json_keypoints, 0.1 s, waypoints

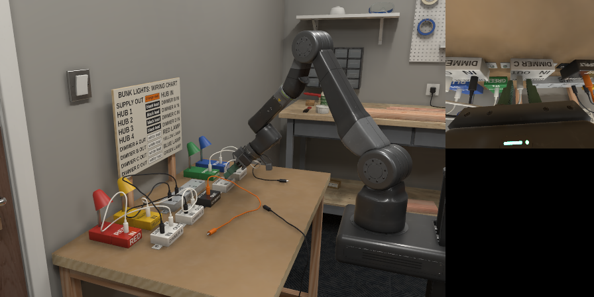R 626 -180 55, 71 12 -70, -17 98 -1, 27. Base. Camera 81 1183 567, 37 -89 -27, -92 -38 -1
{"arm": {"points": [541.2, -194.0, 138.5, 629.9, -202.9, 54.8, 621.8, -156.5, 54.5]}, "base": [0.0, 0.0, 0.000]}

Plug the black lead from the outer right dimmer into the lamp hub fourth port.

{"arm": {"points": [533.0, -195.5, 147.9, 621.0, -204.4, 63.4, 613.0, -158.0, 63.3]}, "base": [-0.2, -0.2, 0.001]}
